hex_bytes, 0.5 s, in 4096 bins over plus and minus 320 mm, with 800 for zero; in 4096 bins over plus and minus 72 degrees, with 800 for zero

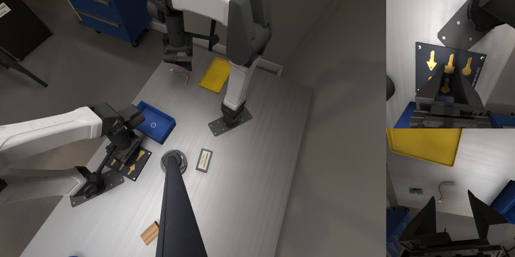R -10 479 482, 2 100 1, -4 2 -100, 75. L -274 593 90, -9 98 -19, -89 0 46, 29. Camera 619, 0 93 36, 100 0 0

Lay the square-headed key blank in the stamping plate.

80280080080080080001B86D7C56897F778F80567D
